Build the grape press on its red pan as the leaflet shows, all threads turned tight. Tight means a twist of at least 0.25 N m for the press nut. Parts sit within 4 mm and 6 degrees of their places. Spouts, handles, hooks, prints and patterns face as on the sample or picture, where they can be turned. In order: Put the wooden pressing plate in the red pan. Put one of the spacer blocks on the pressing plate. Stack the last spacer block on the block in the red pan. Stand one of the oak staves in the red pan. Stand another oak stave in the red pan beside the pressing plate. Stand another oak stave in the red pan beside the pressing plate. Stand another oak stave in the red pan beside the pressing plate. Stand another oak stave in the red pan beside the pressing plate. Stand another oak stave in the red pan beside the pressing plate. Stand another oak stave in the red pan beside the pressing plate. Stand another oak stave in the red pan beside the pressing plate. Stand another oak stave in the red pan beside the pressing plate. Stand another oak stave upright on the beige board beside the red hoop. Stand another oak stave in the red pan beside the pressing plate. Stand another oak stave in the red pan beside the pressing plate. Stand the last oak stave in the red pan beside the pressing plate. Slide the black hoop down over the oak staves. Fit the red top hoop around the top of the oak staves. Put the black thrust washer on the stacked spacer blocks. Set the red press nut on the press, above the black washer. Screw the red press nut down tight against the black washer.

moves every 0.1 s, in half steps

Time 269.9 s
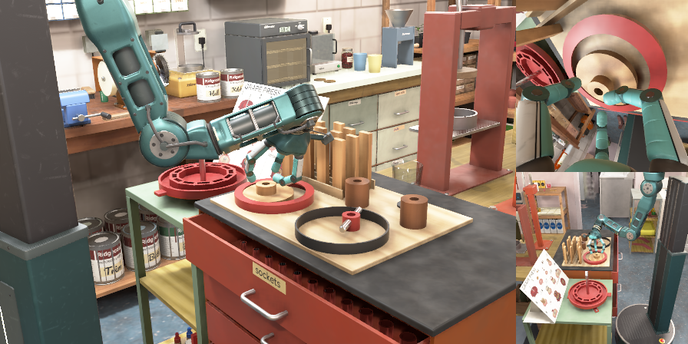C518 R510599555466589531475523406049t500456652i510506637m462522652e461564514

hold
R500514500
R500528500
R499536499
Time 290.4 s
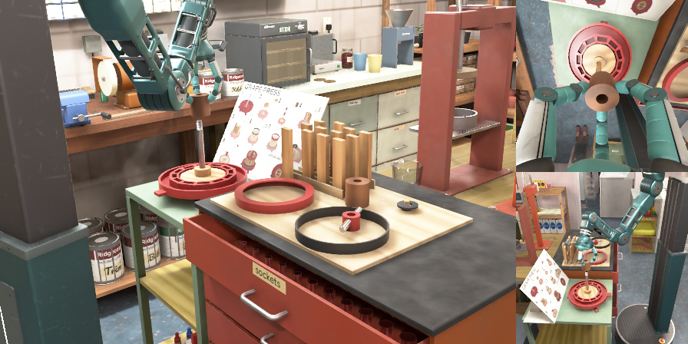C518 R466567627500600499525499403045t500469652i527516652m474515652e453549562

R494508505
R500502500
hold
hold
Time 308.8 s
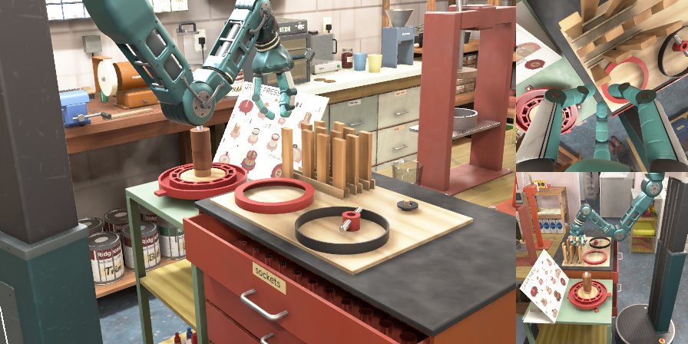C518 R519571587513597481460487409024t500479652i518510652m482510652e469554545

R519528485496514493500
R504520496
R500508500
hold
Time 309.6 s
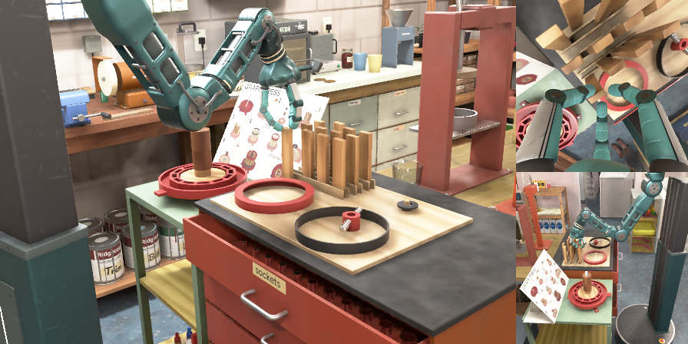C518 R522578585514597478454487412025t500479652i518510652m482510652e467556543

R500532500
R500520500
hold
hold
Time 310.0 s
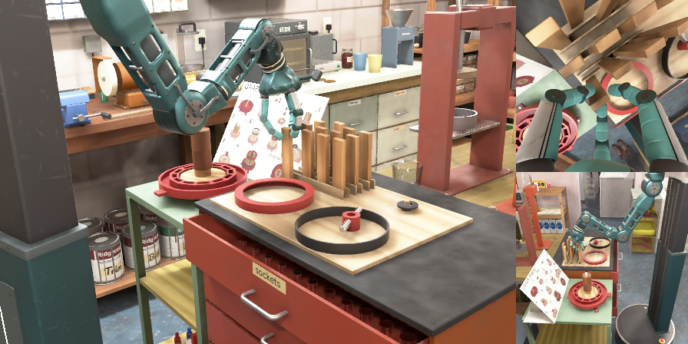C518 R522582585515597478454487412025t500479652i518510652m482510652e465557541

R499500499
Rt500503500i498499500m502499500
R500500500t500505500i496498500m504498500
Rt500505500
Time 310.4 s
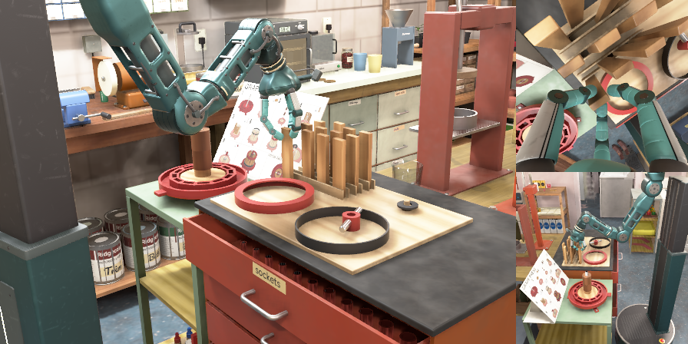C518 R522582585515597478454487412021t500482652i516509652m483510652e465557541

Rt500505500i496498500m504498500
Rt500505500i496498500m504498500
Rt500503500i496497500m504498500
Rt500503498i496497498m504498498
Rt500508496i490494494m510494494
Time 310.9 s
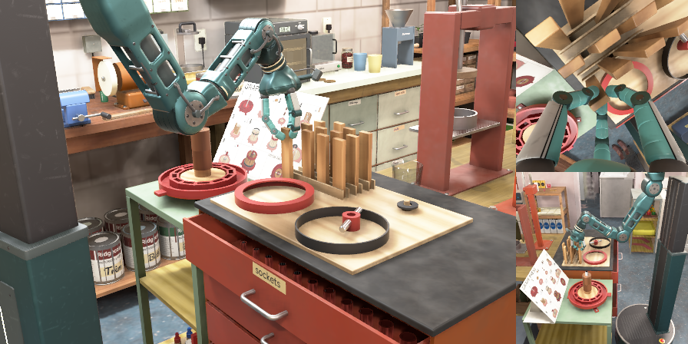C518 R522582585515597478454487412013t500486653i513507653m486508653e465557541

Rt500513493i484491490m516491490
Rt500513493
R500498500i487492492
R500482500500502500500
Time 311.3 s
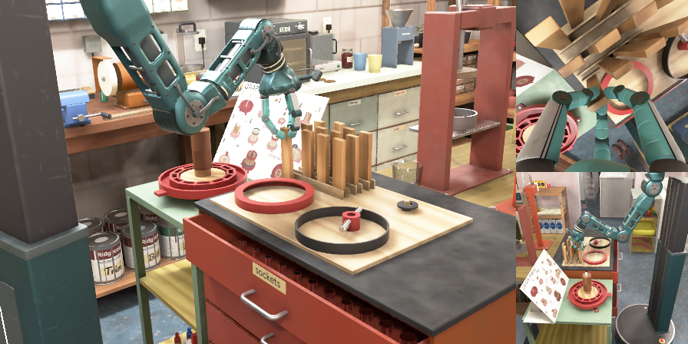C518 R522582585514597478454487412009t500487652i510506651m488507652e465557541

R499468501500500500500
R490468507501488501500i488493493m515491491
R481476512501474504500
R468492521504458507500
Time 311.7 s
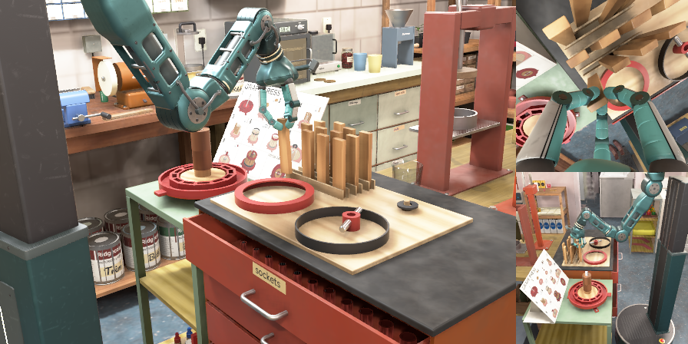C518 R520576586515597480462487408009t500487652i510506651m488507652e467556543

R456506529505444509500
R446514536504434507500
R441516540504432504500
R438516542504430504500i489493493m514490491
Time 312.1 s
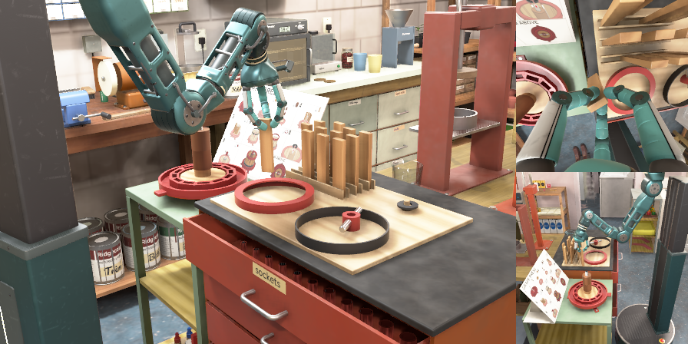C518 R509578594517598491508489401009t500487652i510506651m488507652e464557542

R437516544504430502500m514490491
R434516544504430502500m514490491
R430516542504430499500m514490491
R427514542503430494500m514490491
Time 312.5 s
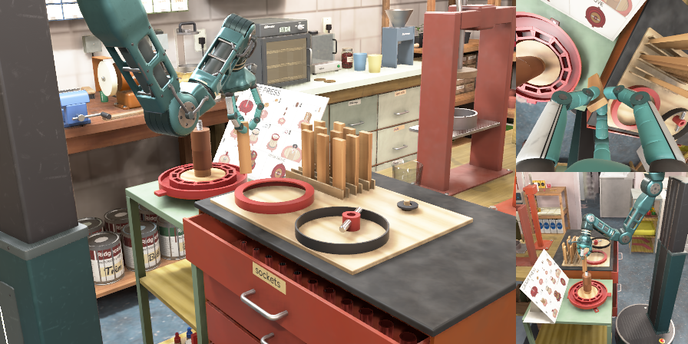C518 R495582604519598503557492418009t500487652i510506651m488507652e460558543

R429514540502434493500m514489491
R436512537500442494500m514489491
R445510528502452496500m514489491
R462516518502466496500m514489491
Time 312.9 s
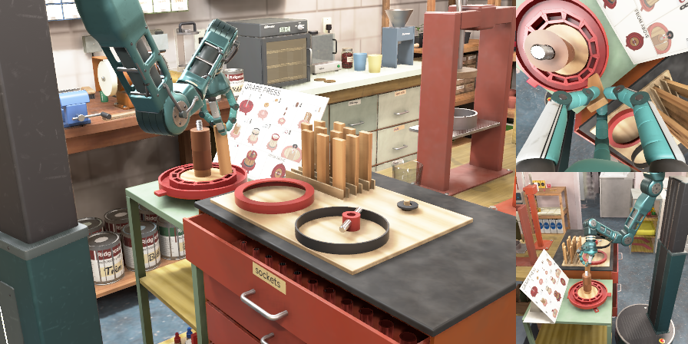C518 R481584612521597513586488450009t500487652i510506651m488507652e455558545

R478522509500480497500m514489491
R490514504i490494494m514489491
Rm514489490
Rm514489490
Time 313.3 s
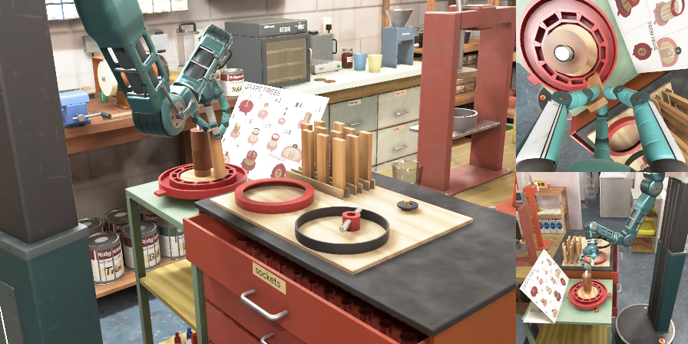C518 R478587613521597515590487458009t500487652i510506651m488507652e454559545

Rt499512493m514488490
Rm514488491
Rm513488491
Rt499512494m513488491
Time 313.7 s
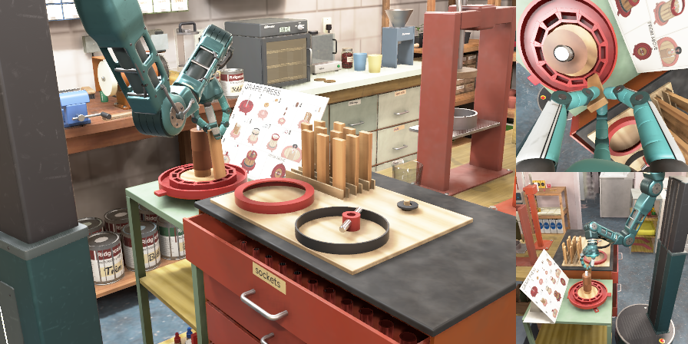C518 R478587613521597515590487458009t500487652i510506651m488507651e454559545

Rt499512494m513488491
Rm513488490
Rm513488490
R501500501t499512493m513488490
R503502503498500504500t499513494m513488491
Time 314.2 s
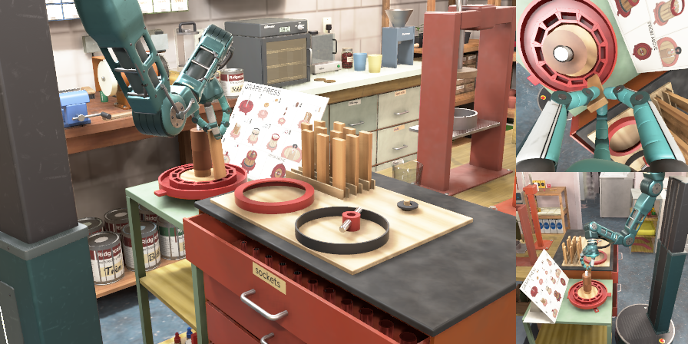C518 R478587613520597515590487458009t500487652i510506651m488507651e454559545

R506504503495500510500t499513494i491494495m513488491
R506506503494500511500t499513494m513487491
R504508502494500508500t499513493m513487491
R501508501497500506500t499513493m513487491
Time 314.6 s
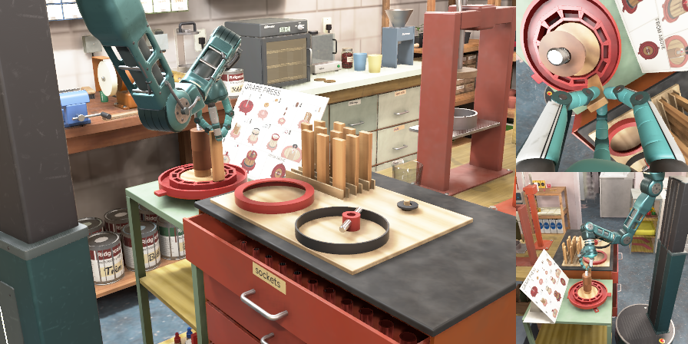C518 R479589614514598511590492458009t500487652i510506651m488507651e456557547

R501508501t499513493m513487491
R500510500t499513493m514487490
R500500500t499512494m514487491
Rt499512494m513487491
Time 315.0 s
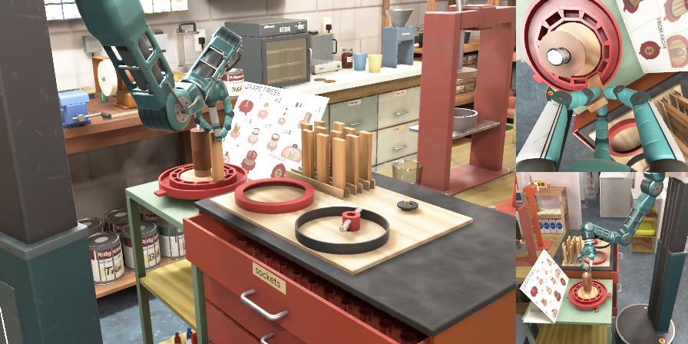C518 R478589614513599511590492458009t500487652i510506651m488507651e457557548

R501500501t499512493m514487490
Rt499513493i491495495m514487490
Rt499513493m514487490
Rt499513493m514487490
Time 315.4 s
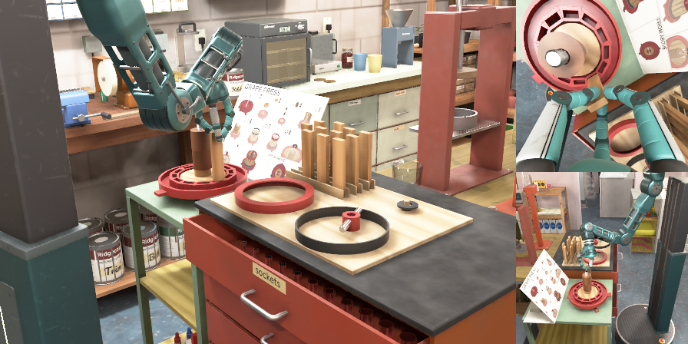C518 R479589614513599511590492458009t500487652i510506651m488507651e457557548

Rt499513493m514487490
R499496499t499513493i492495495m514486490
R500490497t499513493m514486490
R500490497t499513493m514486490
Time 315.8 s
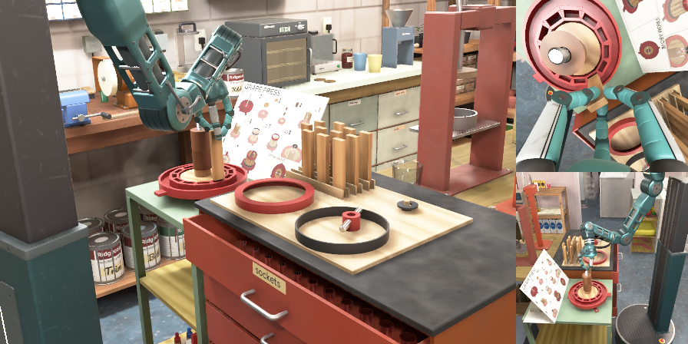C518 R478588614513599511591492458009t500487652i510506651m488507651e457557548

Rt499513493m514486490
Rt499513493i492495496m514486490
Rt499513493m514486490
Rt499513493m514486490
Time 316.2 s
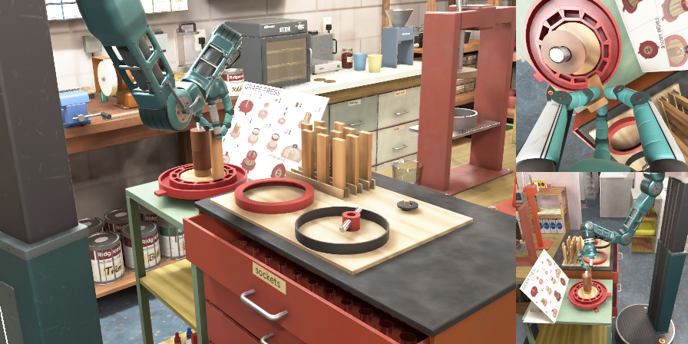C518 R479588614513599511590492458009t500487652i510506651m488507651e457557548

Rt499513493m513486490
Rt499513493m513486490
Rt499513493i492495496m514486490
Rt499513493m513486490
Rt499513493m513486490
Rt499513493m513486490
R500502500t499513493i493495496m513486490
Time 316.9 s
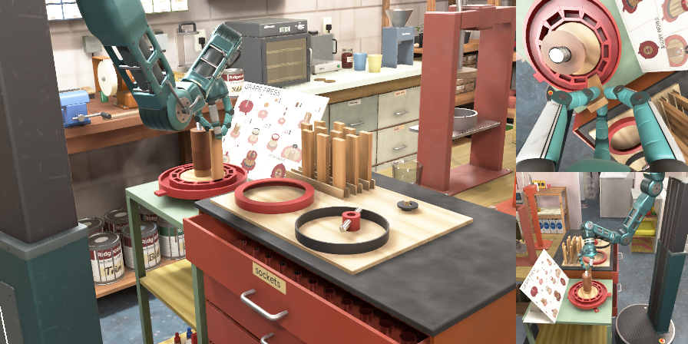C518 R479588614513599511590492458009t500487652i510506651m488507651e457557548

R499506501501500501500t499513493m513486490
R499508501t499513493m513486490
R500510500t499511495i496497498m511487492
R500510500t499509496i498498499m509489494
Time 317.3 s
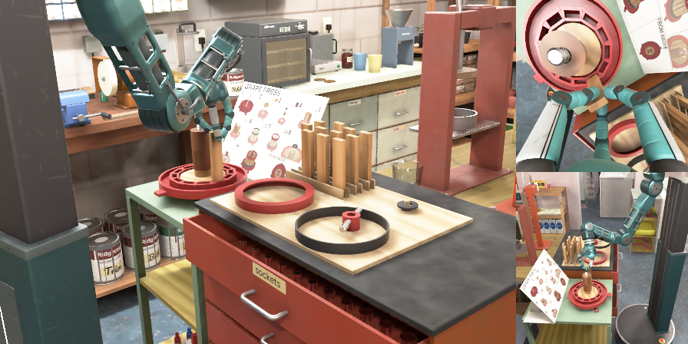C518 R478589614513599511591493458009t500487652i511506652m488507651e457557547

R500510500t499510495m509489493
R500510500t499510494i497498498m510489493
R500510500t499510494m510489493
R500510500t499510495m510489493
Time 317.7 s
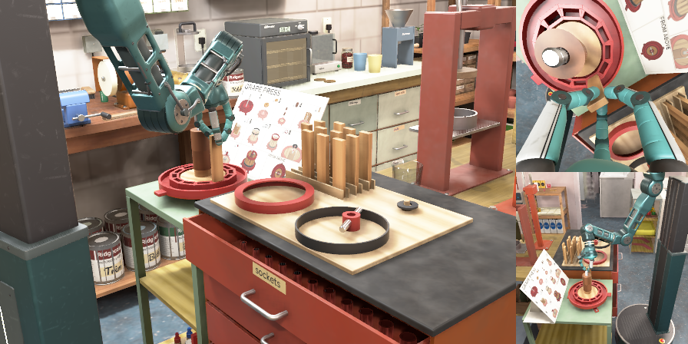C518 R478592614513599511591493458010t500487651i511506651m488507651e456558547

R500510500t499510495m510489493
R500510500t499510495m510489493
R500510500t499510495m510489493
R500506500t499510495m510489493
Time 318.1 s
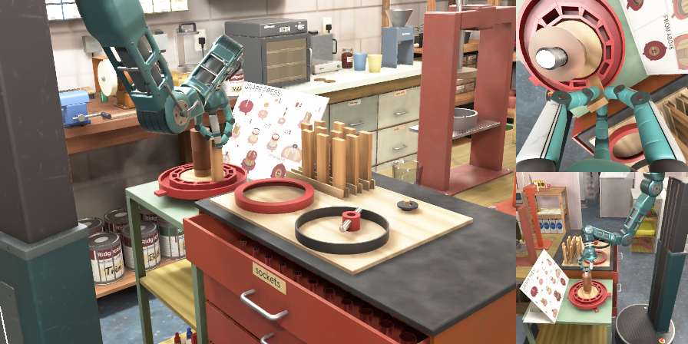C518 R478594614513599511591493458010t500487652i511506651m488507651e456558546

Rt499510495m510489493
Rt499510495m510489493
Rt499510495m510489493
Rt499510496m510491494
R500500500t500505498i499499499m504495497
R500502500t500500499i501500500m500500501
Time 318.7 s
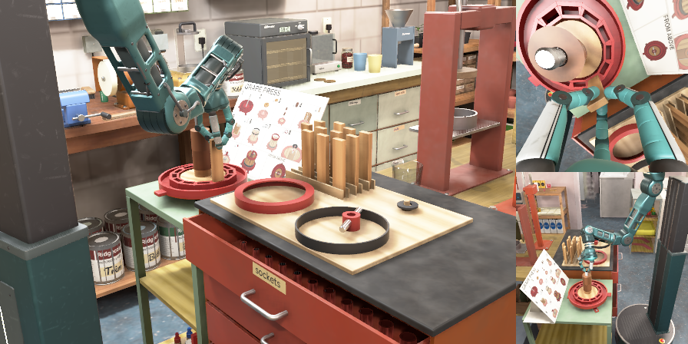C518 R478594614513599511591493458011t500487652i511507651m487508652e456558546

Rt500499500m499500500
Rt500498500i501501500m499501500
Rt500498500i502501500m498501499
Rt500497499i503502500m497502499
R500488500t500494500i506504501m495503500
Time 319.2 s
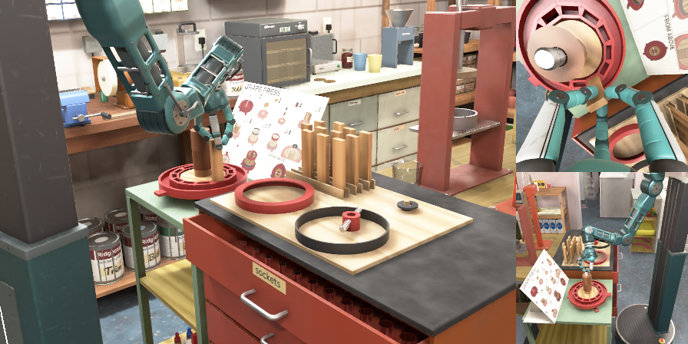C518 R478594614513599511591493458016t500483652i513508651m485509651e456558546

R500468500i506503501
R507448499501508501500t500496501
R517436495501522504500m499501501
R540444488500532508500i501501500
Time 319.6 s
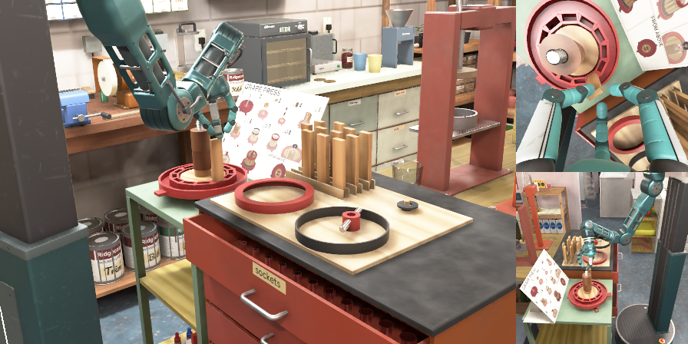C518 R480584614512599511587495451027t500478652i519511652m481511652e458557548

R566462478500536508500t500499500
R582474474500538508500
R586478473500538508500
R588478474498536507500
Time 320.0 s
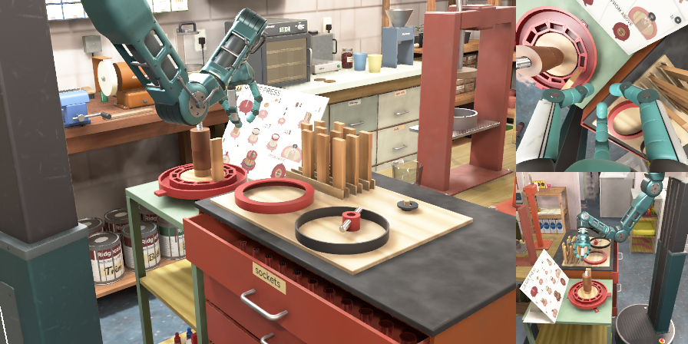C518 R493578609508599508573500432029t500477652i519511652m480511653e467554548

R585478474497536506500
R583476473497538506500
R583476473497538506500
R586478473497538506500
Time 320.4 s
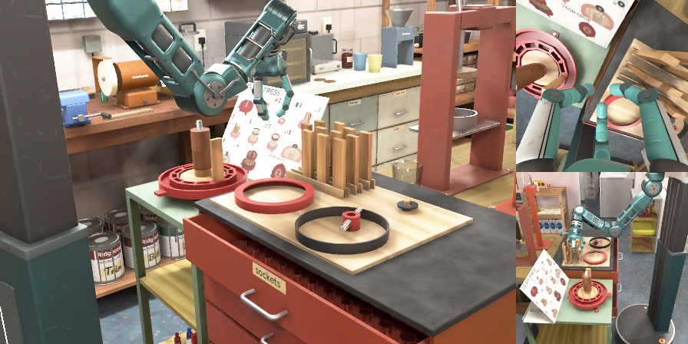C518 R514573602504600504549501413029t500477652i519511652m480511653e477549547

R586478473498538504500
R580484476498536504500
R571494476496536504500
R550510484496532504500
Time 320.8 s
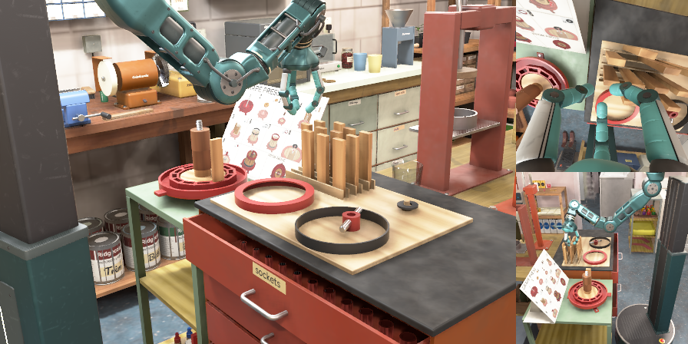C518 R531570597501600501523501403029t500477652i519511652m480511653e486543546

R526524493499526501500
R509524498499516499500
R500512500499506499500
hold
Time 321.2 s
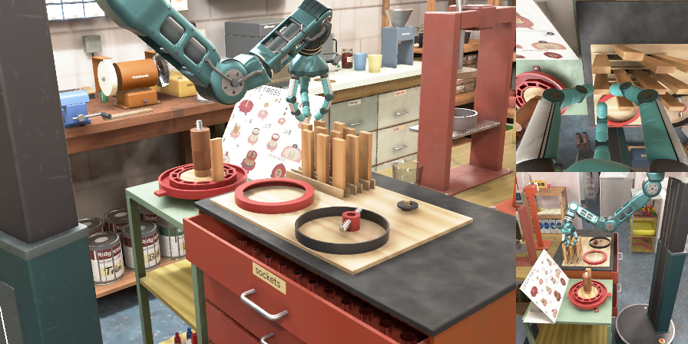C518 R535573596500600500510500400029t500477652i519511652m480511653e486543545

hold
R500502500
R500514500
R500528500
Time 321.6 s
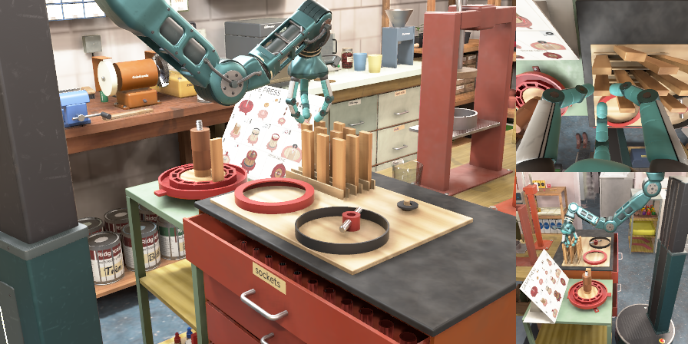C518 R535575596500600500510500400029t500477652i519511652m480511653e486543545

R500534500
R500532500
R500520500
R500508500
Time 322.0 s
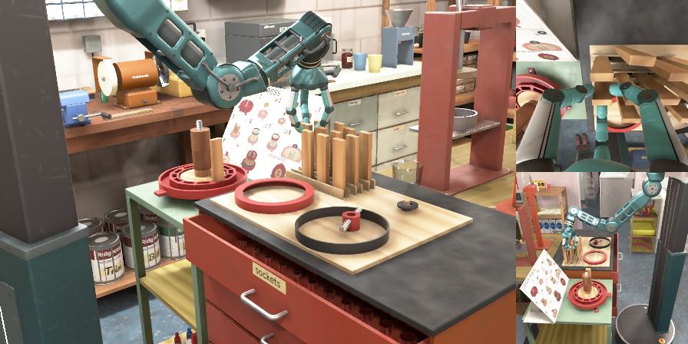C518 R535581596500600500510500400029t500477652i519511652m480511653e485545544

hold
hold
Rt500503500i498499500m503498500
Rt500505500i496498500m505497500
Rt500505500i496498500
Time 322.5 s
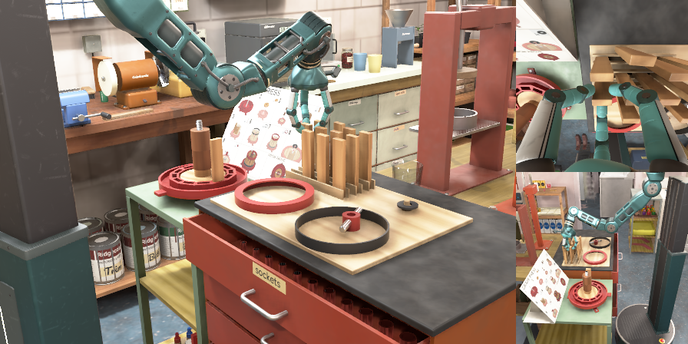C518 R535581596500600500510500401024t500480652i518510652m483510653e484545544

Rt500505500i496498500m505497500
Rt500505500i496497500m505497500
Rt500501500i499499500m502499499
Rt500504497i493496496m508495495
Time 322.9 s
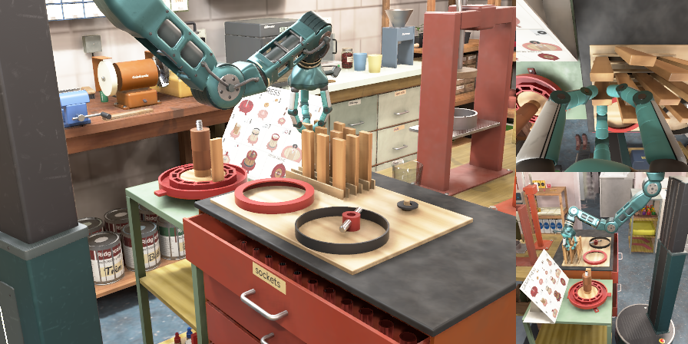C518 R535581596500600500510500401018t500484653i515509653m485509654e484545544

Rt500509495i487493492m514492491
R500498500t500512494i485491491m518490489
R500484500m517490490
R500464500500498500500
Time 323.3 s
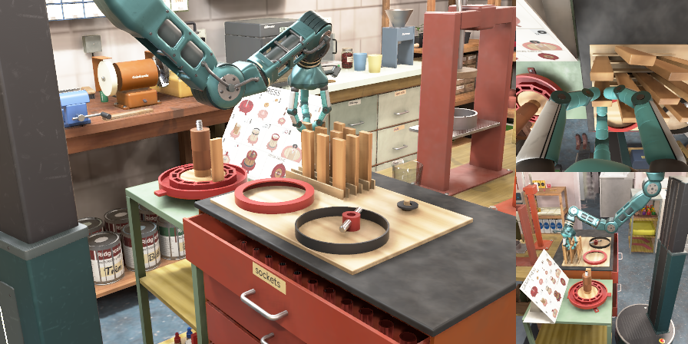C518 R535580596500600500510500401011t500488650i510506650m485509653e485545544

R499442501500492500500
R491434508500486500500
R466458528499478501500
R440492547499470501500
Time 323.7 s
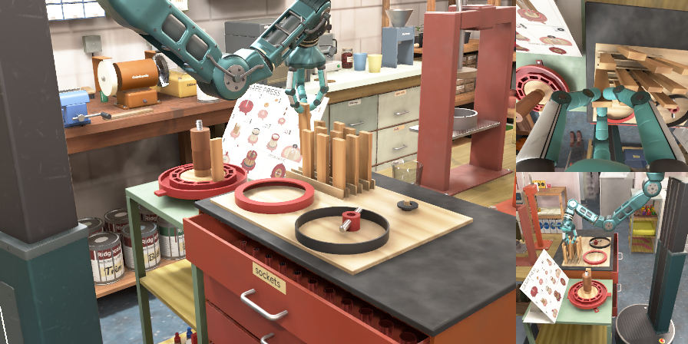C518 R533569597500600500517500402010t500489650i509505650m484509653e487541548

R422512557497468500500
R418518561497468500500
R418518561499468501500
R418518561499468501500
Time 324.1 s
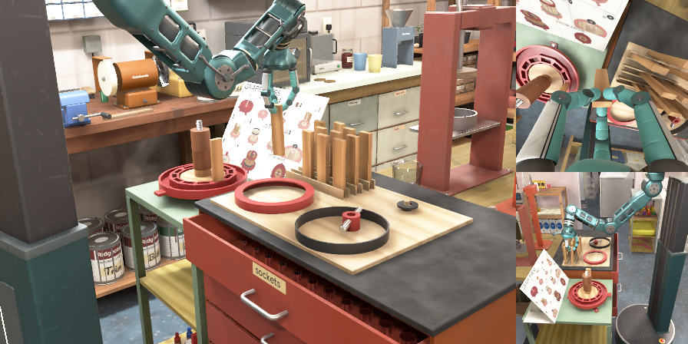C518 R515572611500600498543498410010t500489650i509505650m484509653e480542555

R419520560499468501500
R419518560500468503500
R419518560500468503500
R418518561500468500500
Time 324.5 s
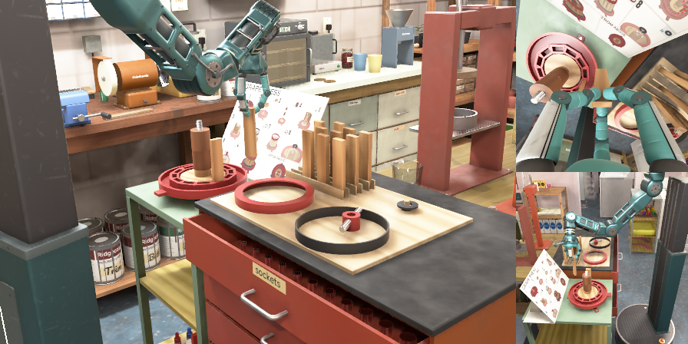C518 R497576624500600497563497423010t500489650i509505650m484509653e472541562

R418518561500468500500
R419518560499468501500
R419518560499468501500
R419518560499468501500
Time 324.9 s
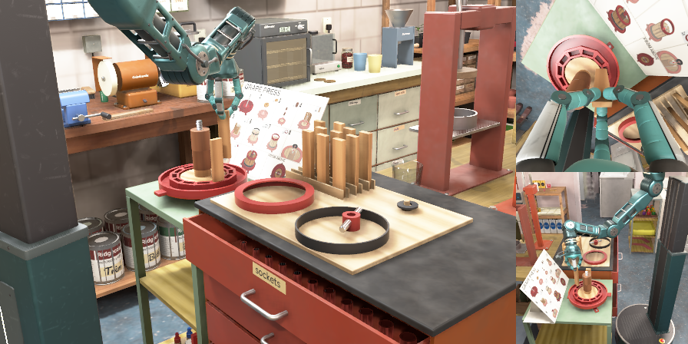C518 R479580637501600495580497440010t500489650i509505650m484509653e465536571

R422518557500470503500
R428516555500472503500
R449520539501480501500
R472522520500488500500
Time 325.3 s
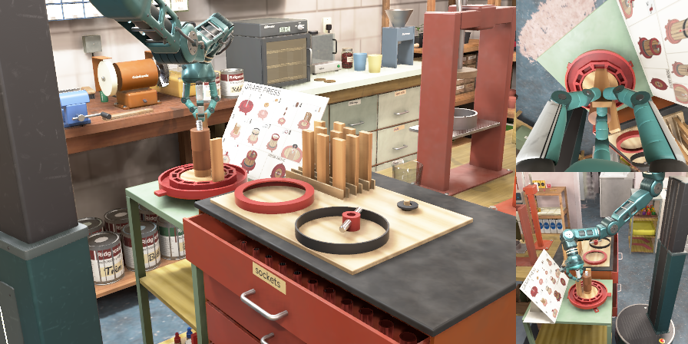C518 R465583648501600494590497456010t500489650i509505650m484509653e459527581

R491516505
hold
R501500499
hold
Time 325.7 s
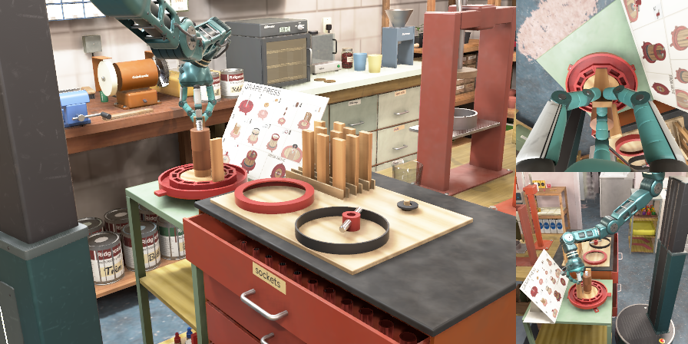C518 R463586649501600494591497459010t500489650i509505650m484509653e459525582

hold
hold
hold
hold
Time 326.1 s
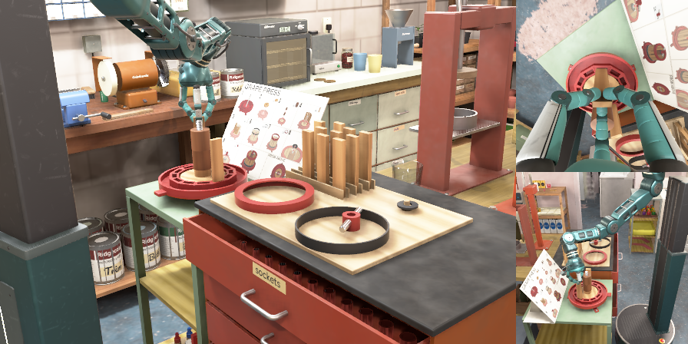C518 R463586649501600494591497459010t500489650i509505650m484509653e459525582

R500502500
R500506500499498499500
R499508501
R499510501
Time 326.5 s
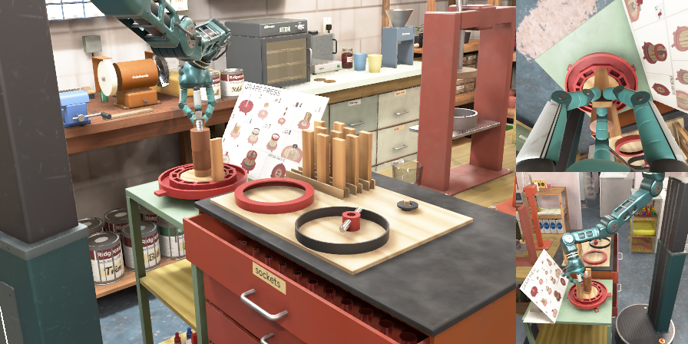C518 R463588649501600494592496460010t500489650i509505650m484509653e459524583

R500510500499500499500
R500510500
R500510500
R500510500
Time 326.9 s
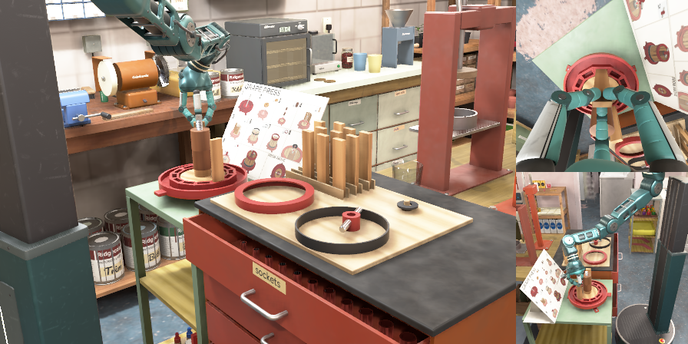C518 R463590649502600493592495460010t500489650i509505650m484509653e459523583

R500510500
R500510500
R500510500
R500510500
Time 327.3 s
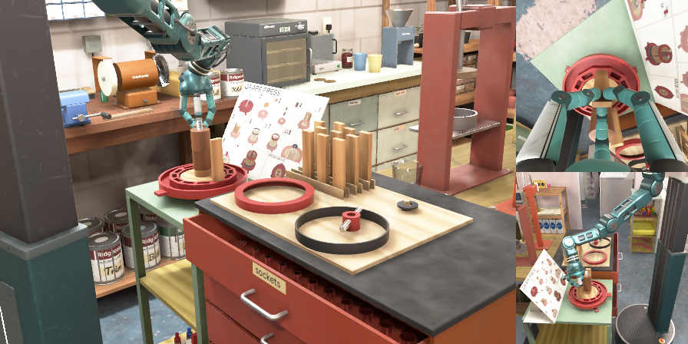C518 R463592649502600493592495460010t500489650i509505650m484509653e459522584

R500508500
hold
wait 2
R500500500t500505497i492495495m516491491
R500502500t500498500i499499499m508495496
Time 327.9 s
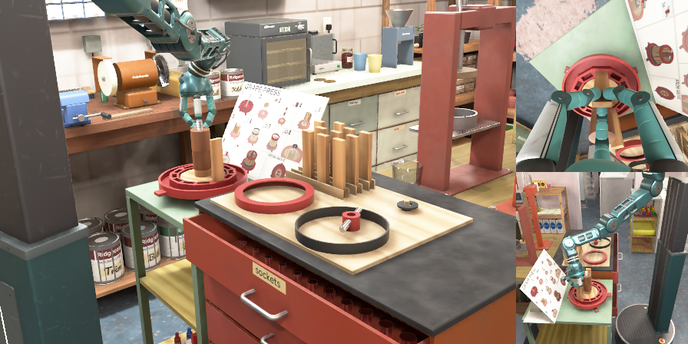C518 R463593649502600493592495460010t500489650i509505650m484509653e459521584

Rt500491502i507504502m499500499
Rt500489503i510506503m496502500
Rt500489503i511506503m496502500
R500498500t500494501
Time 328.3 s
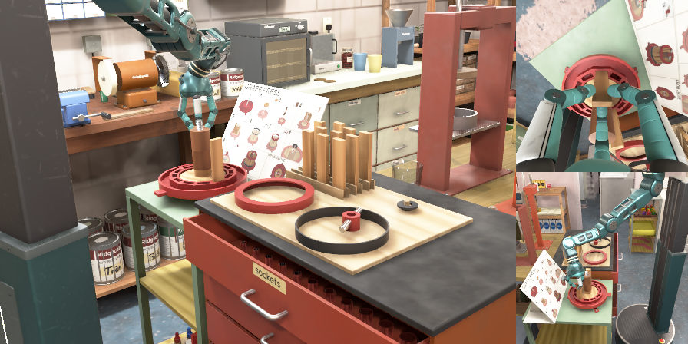C518 R463593649502600493592495460023t500480652i516509652m482510652e459521584

R500480500t500499500i503501501
R503460497500502500500
R515444487501512499500i499500500
R530438470501522499500
